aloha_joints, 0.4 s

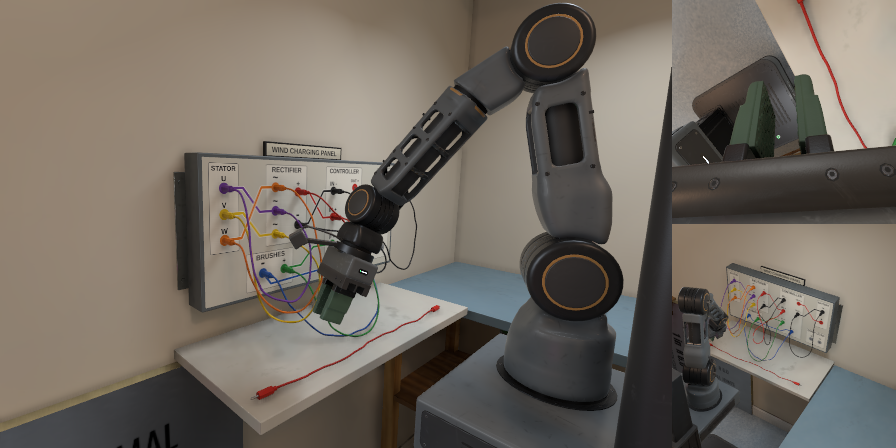R joints -23 3 137 39 28 -81, 359 188 140, 14 38 -91, 94 -33 1, 20. Torso joints 504. Base. Camera -62 615 378, 69 -71 -15, -72 -70 3
[-0.403, 0.056, 2.397, 0.686, 0.487, -1.416, 0.21, 0.504, 0.000, 0.000, 0.000]

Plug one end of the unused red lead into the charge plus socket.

[-0.500, 0.359, 2.244, 0.927, 0.424, -1.769, 0.21, 0.504, 0.000, 0.000, 0.000]
